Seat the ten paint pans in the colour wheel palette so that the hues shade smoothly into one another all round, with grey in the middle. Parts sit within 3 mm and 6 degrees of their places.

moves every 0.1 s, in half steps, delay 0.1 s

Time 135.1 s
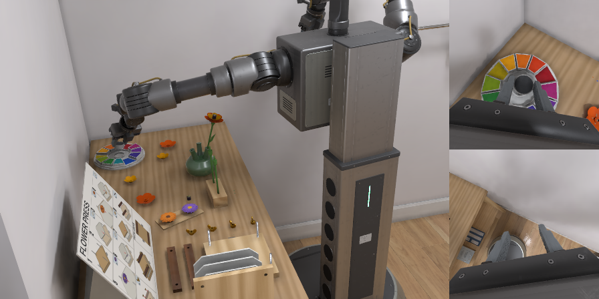C528 R576653750478592532566490574059e649568735 L384727694455578544581514557038e430647608

L500508500
hold
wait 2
L500500500
hold
hold
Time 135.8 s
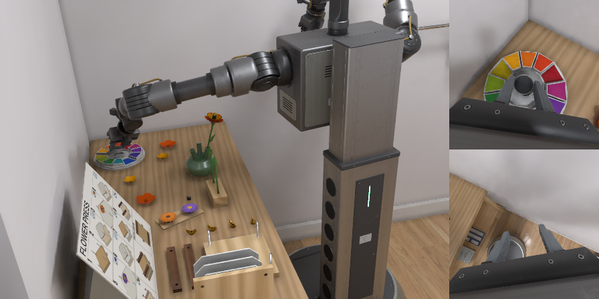C528 R576653750478592532566490574059e649568735 L382730692455578543581516557038e430648608

L503506500497500503500
L504514498495500506500
L504518498
L501514498
L503510500
L504508501
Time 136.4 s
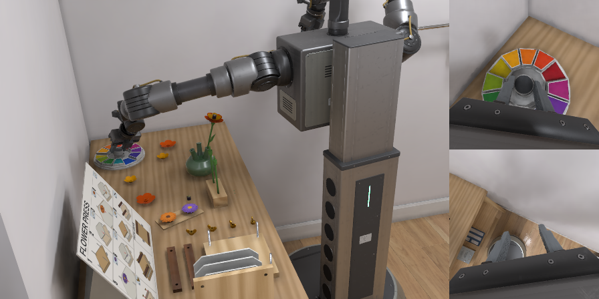C528 R576653750478592532566490574059e649568735 L382733692453577542580519556038e430650609

L503506503501500498500
L505504504503500497500
L503504503506500492500
L502504501509500486500
L498504499511500483500
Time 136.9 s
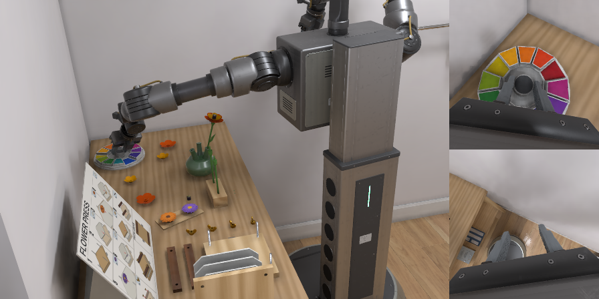C528 R576653750478592532566490574059e649568735 L383735693454578543581516557038e430650609

L498504499511500483500
L498506499512500486500
L498504499508500491500
L500502497504500495500
hold
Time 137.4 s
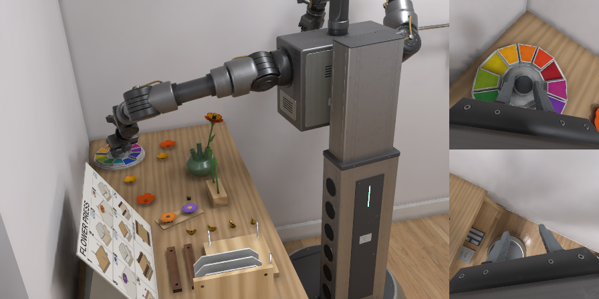C528 R576653750478592532566490574059e649568735 L383736692464579550582501557038e431650608

hold
L500502500
hold
L500502500498500499521
hold
L500502500500500500500
hold
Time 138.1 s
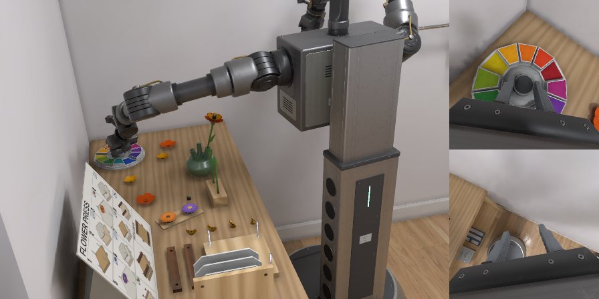C528 R576653750478592532566490574059e649568735 L383736692465579550582500558045e430650608

hold
hold
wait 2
L500482500
L500464500
L503436497
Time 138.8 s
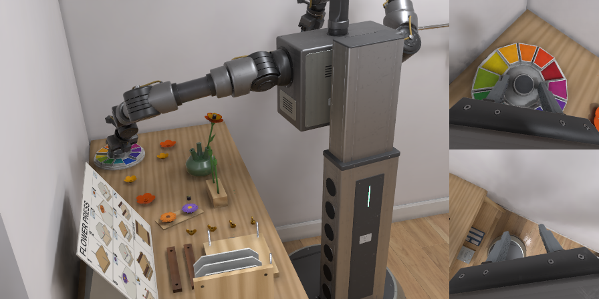C528 R576653750478592532566490574059e649568735 L383736692465579550582500557059e430650608

L512420495
L527408486
L545408480
L560410472
L568418469
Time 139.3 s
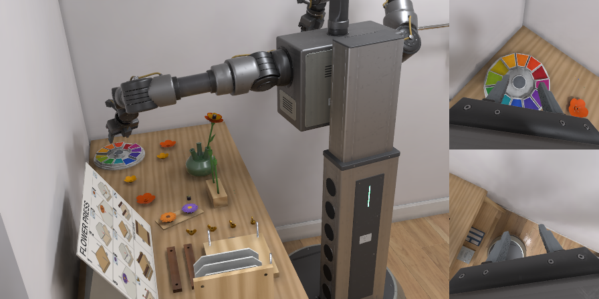C528 R576653750478592532566490574059e649568735 L387717690464579550582500558059e431639600

L576440465e519454446
L576466465
L572488467
L564498470
L549502479
